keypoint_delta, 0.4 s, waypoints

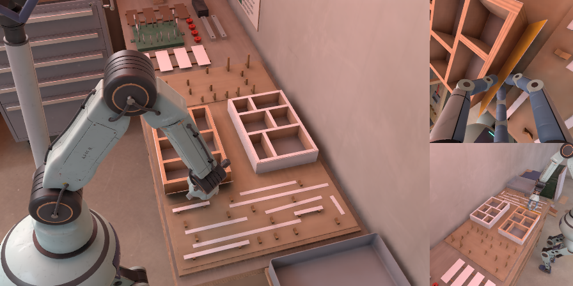R -51 1024 795, -12 85 51, 20 52 -83, 15, tips 0 -16 147, 14 8 147, -14 8 147. Base. Camera 1079, 0 72 70, 100 0 0

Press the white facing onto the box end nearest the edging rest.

R500490498497487515498496510t500500500i501500500m499500500 B500500500
